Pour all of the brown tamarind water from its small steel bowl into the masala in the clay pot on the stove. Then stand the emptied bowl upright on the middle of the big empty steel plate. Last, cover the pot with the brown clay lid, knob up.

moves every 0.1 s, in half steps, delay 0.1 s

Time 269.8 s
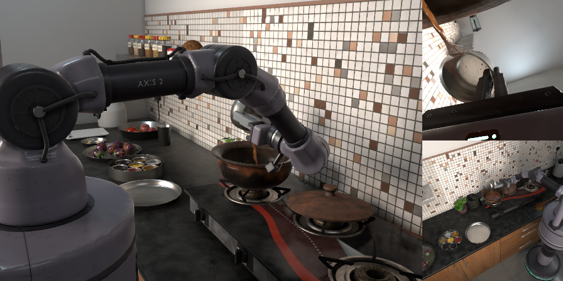C515 R519557539442479579420497441008e507519450

R510476489522500523500
R507482492517500519500
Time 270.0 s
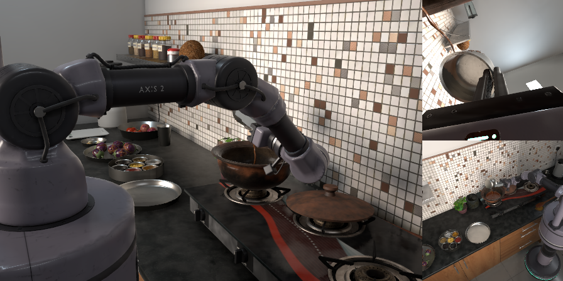C515 R520554537445467577420495440008e507524450

R503490497
hold
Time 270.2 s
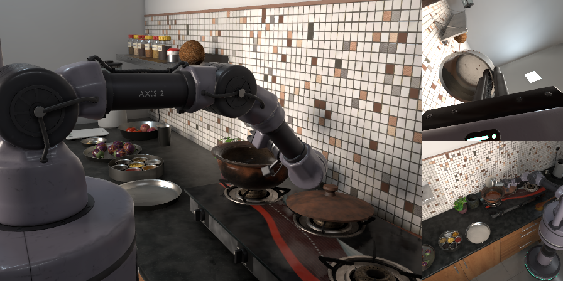C515 R521553537447460575420493440008e507528451

hold
hold
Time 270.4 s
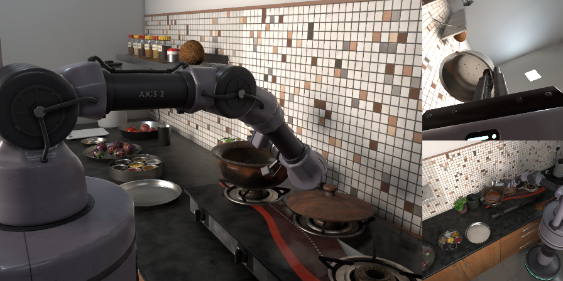C515 R521552537447460575420493440008e507528451

hold
hold
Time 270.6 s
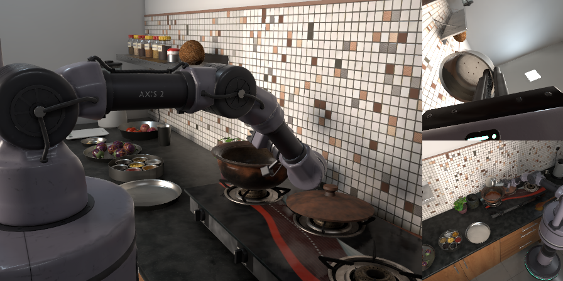C515 R521553537447460575420493440008e507528451

hold
R495500502496500494500
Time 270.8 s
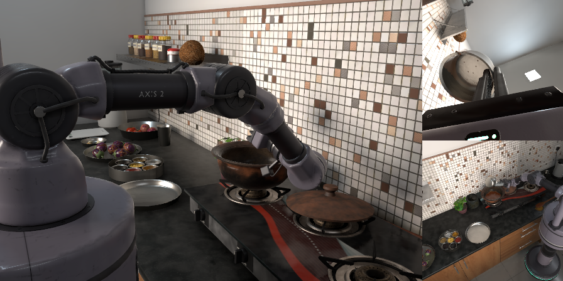C515 R521553537447460575420493440008e507528451

R491502507488500487500
R485502512481498481500
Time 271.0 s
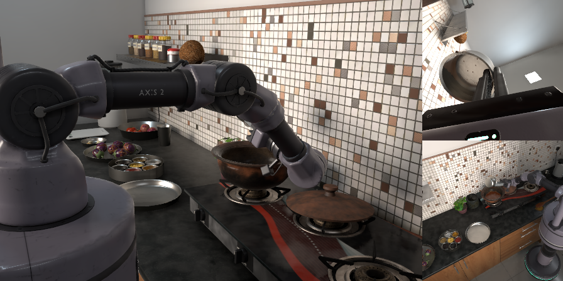C515 R520553537446463576420494440008e507527451

R483504513477498475500
R479508516476498470500
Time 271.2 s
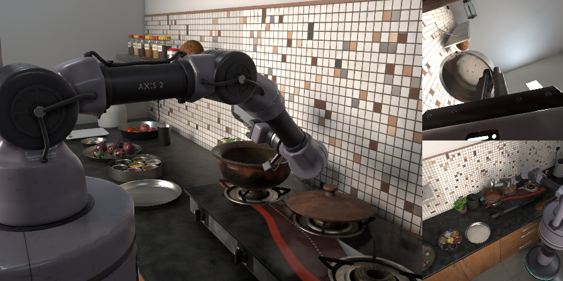C515 R518553539443473578420495440008e507522451

R475508517476498470500
R469510517476498470500
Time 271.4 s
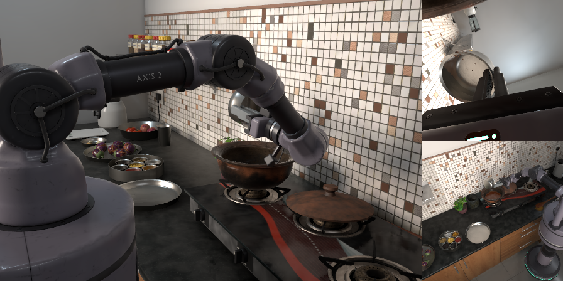C515 R516554540441487579420499440008e506515451

R464514517477496469500
R457516519480492467500
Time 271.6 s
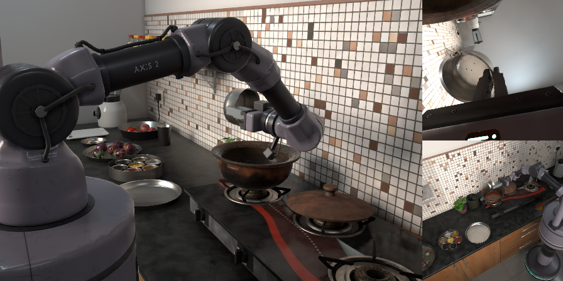C515 R512555542439500580421503439008e504507451

R450520523480492467500
R440524526482490468500
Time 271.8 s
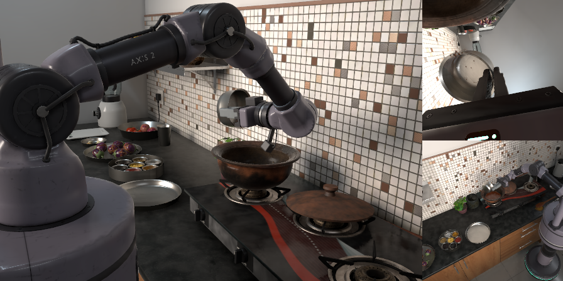C515 R507558544438514577423507436008e501501452

R434526525484488467500
R434532525486488467500
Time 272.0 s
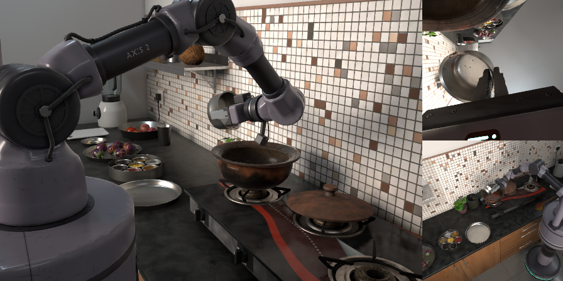C515 R500560547437526573427512433008e497496454

R434536524486486467500
R436538524486486467500
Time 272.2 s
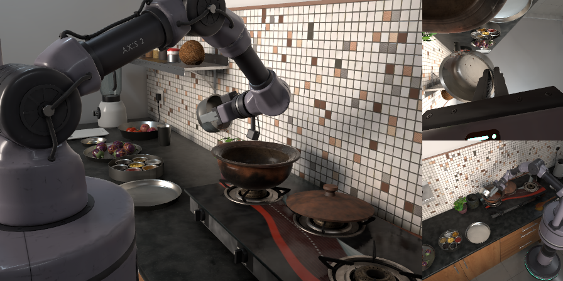C515 R493564550438538569432517429008e492492457

R438540525486488467500
R441544524487488466500
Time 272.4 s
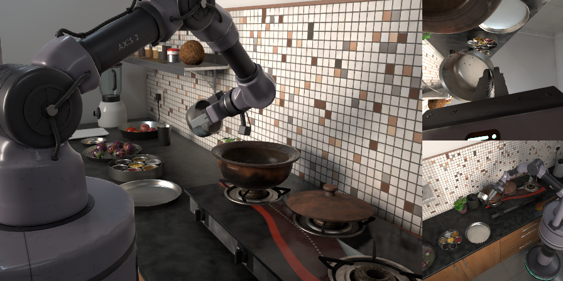C515 R486569553439549563438521424008e487489460

R443546522487488466500
R444550521486488467500
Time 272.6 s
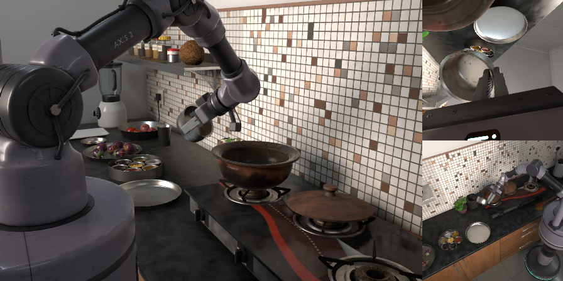C515 R479574556443559557445525420008e482487463

R446552521486488467500
R448554520486486467500
